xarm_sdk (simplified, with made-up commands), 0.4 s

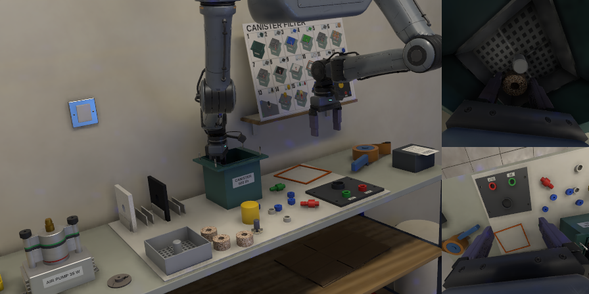R 195 -230 238, 0 0 -100, 0 100 0, 94. L 410 85 98, 1 0 -100, -72 70 -1, 55. Base. Camera -977 865 651, 84 -48 -27, -52 -85 -9
right.set_servo_cartesian([195.1, -230.0, 237.7, -179.8, -0.1, 180.0])
right.set_gripper_position(850)
left.set_servo_cartesian([410.2, 85.2, 98.3, -179.7, 0.3, -134.3])
left.set_gripper_position(499)
base.move(0.0, 0.0, 0.0)

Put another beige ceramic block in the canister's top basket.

right.set_servo_cartesian([195.2, -230.1, 237.6, -179.8, -0.1, 180.0])
left.set_servo_cartesian([410.0, 85.3, 112.3, -179.7, 0.3, -134.3])
base.move(-0.1, 0.0, 0.0)
